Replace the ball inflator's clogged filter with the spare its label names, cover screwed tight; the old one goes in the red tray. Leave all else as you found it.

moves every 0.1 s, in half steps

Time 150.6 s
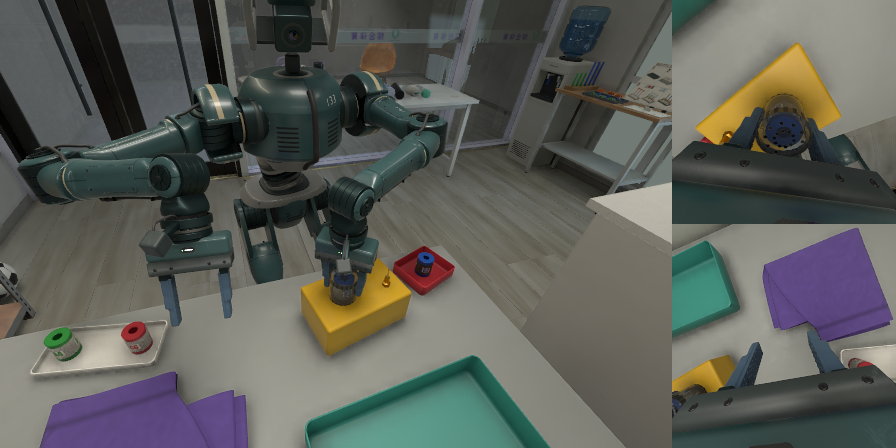C537 R453605328510590458403500478063e380572377 L510625362499600500407499536058e555565422

L500498498498508498500
hold
hold
L500498498498478498512
L500498498498454498500
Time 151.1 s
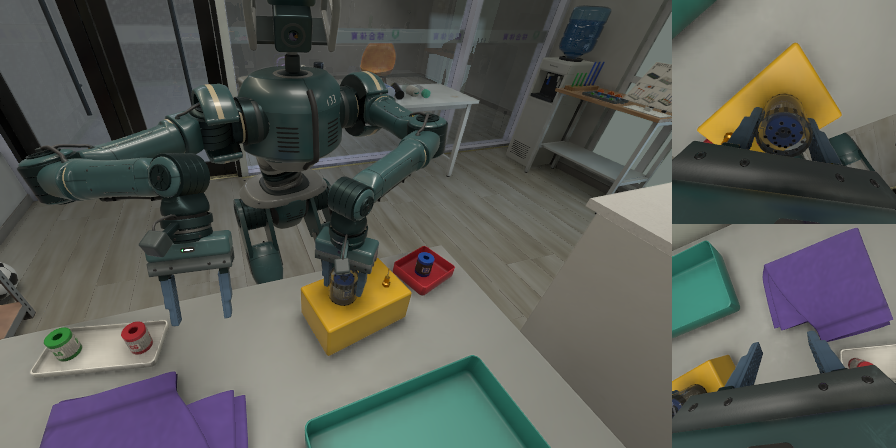C537 R453605328510590458403500478063e380572377 L510625362499600500405499533064e555565422

L500500500500422498500
L500502502500400498500
L500502500498386500500
L498500500498384500500
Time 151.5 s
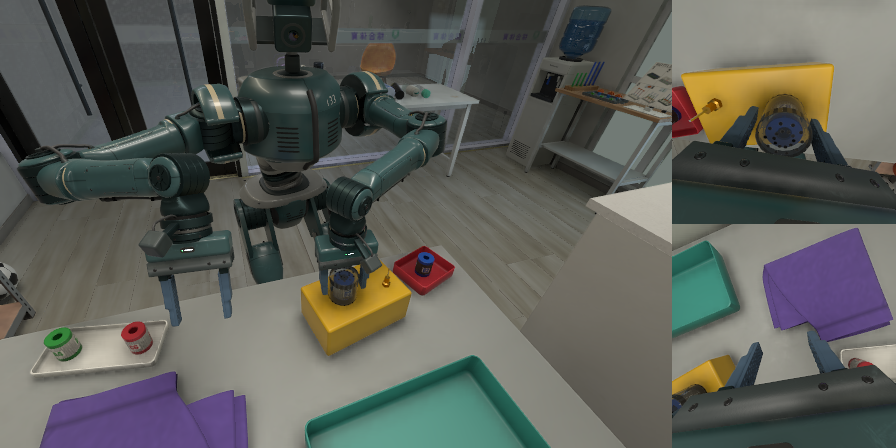C537 R453605328510590458403500478063e380572377 L510625362500600500406500467070e554564422

L500500500500384500500
L500500500500384500500
L500500500498384500500
L500500500498384500500
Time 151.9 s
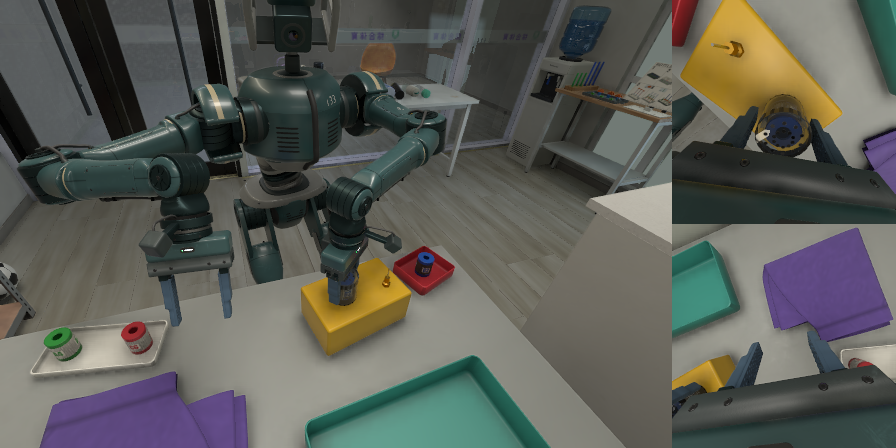C537 R453605328510590458403500478063e380572377 L510625362500600500462500408070e554563422

L500500500498386500500
L500500500500386500500e498486502
L500500500500384500500
L500500500498382500500
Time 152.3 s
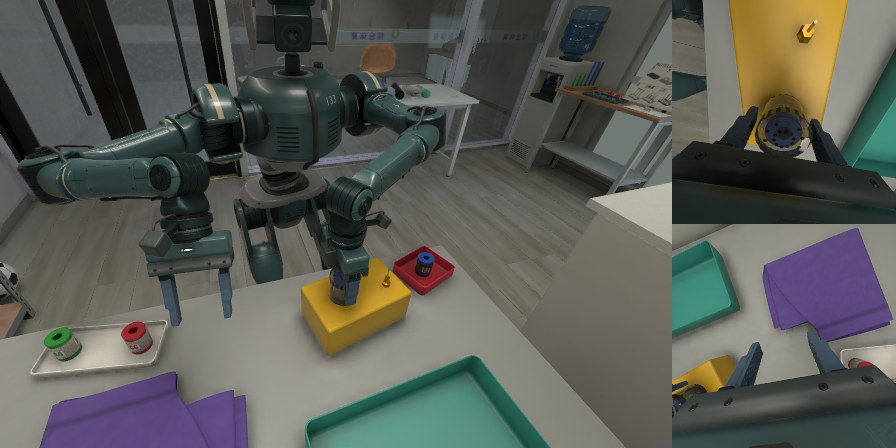C537 R453605328510590458403500478063e380572377 L510625362500600500543500409070e553561422

L500500500498384500500
L500498500498384500500
L500500500500384500500
L500500500500384500500
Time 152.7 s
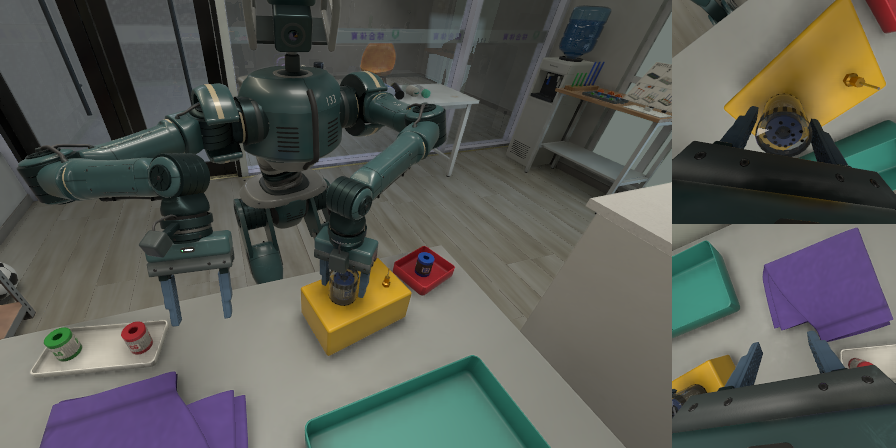C537 R453605328510590458403500478063e380572377 L510625362500600500596500471070e553560422

L500500500498384500500
L500500500498384500500
L500500500498384500500
L500500500500384500500
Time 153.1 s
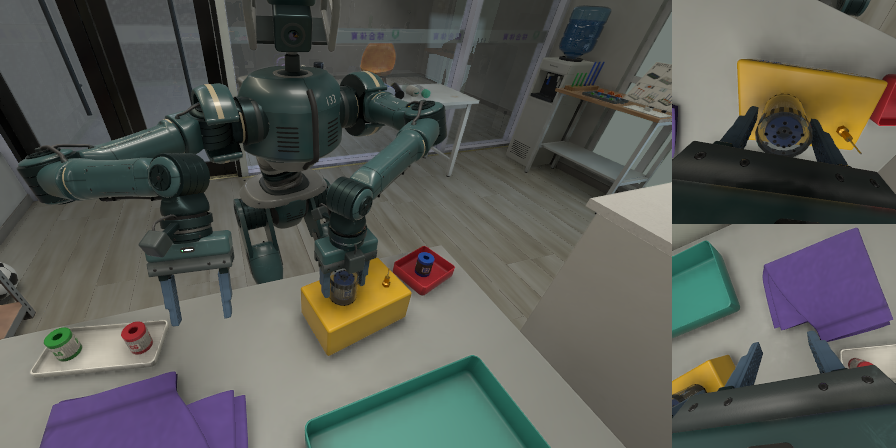C537 R453605328510590458403500478063e380572377 L510625362500600500586500551070e553558422

L500500502500392500500
L500500500500406500500
L500500500500442500500
hold
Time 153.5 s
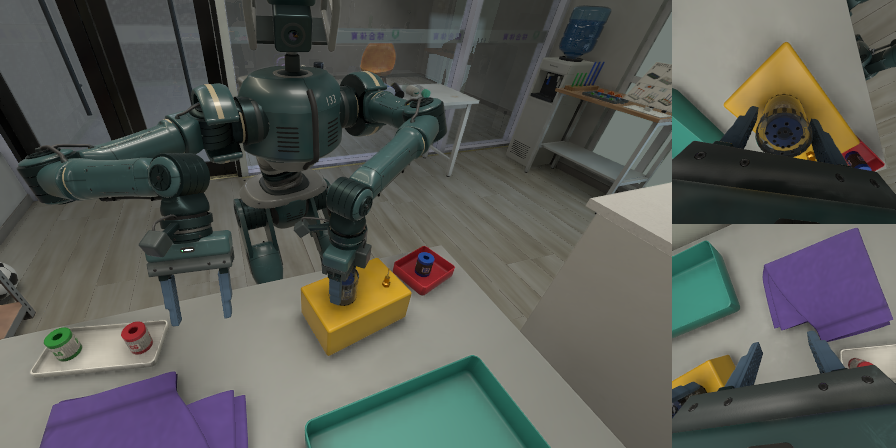C537 R453605328510590458403500478063e380572377 L510625362500600500538500592070e552556422

hold
hold
L500500500500500500477
hold
